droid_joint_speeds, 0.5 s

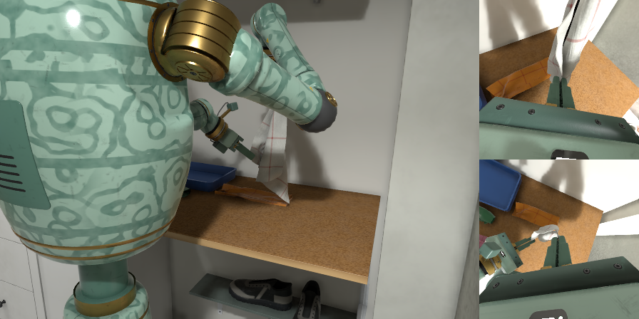R joints 63 21 -35 108 149 163 113, 519 -157 371, 47 5 -88, 58 -77 27, 2. L joints 42 10 -63 101 34 -78 55, 485 -86 186, 63 -46 -63, -62 -78 -4, 2. Torso joints 459. Base. Camera -430 -580 440, 84 48 -25, 50 -86 1

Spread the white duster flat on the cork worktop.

[-0.06, 0.01, 0.00, 0.01, 0.12, -0.15, -0.28, 0.97, 0.22, 0.24, 0.05, 0.21, 0.61, -0.36, -0.20, 0.97, 0.001, 0.000, 0.000, 0.000]
